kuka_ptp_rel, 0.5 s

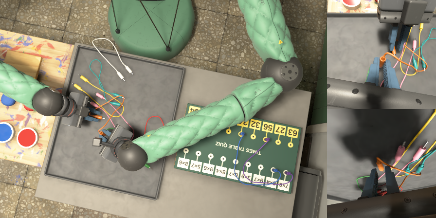R joints 93 57 -109 119 -86 44 160, 687 -167 34, 12 52 -85, -97 23 0, 17. L joints 80 24 -86 90 -65 68 -62, 758 -122 87, -32 -56 -77, -87 50 0, 11. Torso joints 579. Base. Camera 801 86 1137, -13 0 -99, -1 100 0

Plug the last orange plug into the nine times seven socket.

R: PTP_REL {A1 -0.76, A2 -0.24, A3 -0.29, A4 -0.40, A5 -0.40, A6 -0.66, A7 -0.19}
L: GRIP(0.0)
